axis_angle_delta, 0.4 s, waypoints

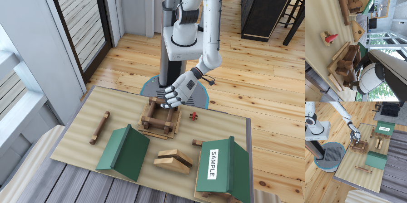R 534 -190 87, -24 -70 -67, 93 -36 4, 23, tips 21 35 177, 22 98 178, 9 61 100, -14 57 91, -31 56 81. Base. Camera 1177 -322 872, -63 7 -77, 10 99 0

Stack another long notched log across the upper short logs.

position: 1.4 0.8 3.0; rotation: 0.82 -0.56 0.13 10.2; gripper: 2.4; thumb: 0.0 0.0 0.0; index: 0.0 0.0 0.0; middle: 0.0 0.1 0.5; ring: 0.0 0.0 0.4; little: 0.1 0.0 0.3
base: 0.0 0.0 0.0
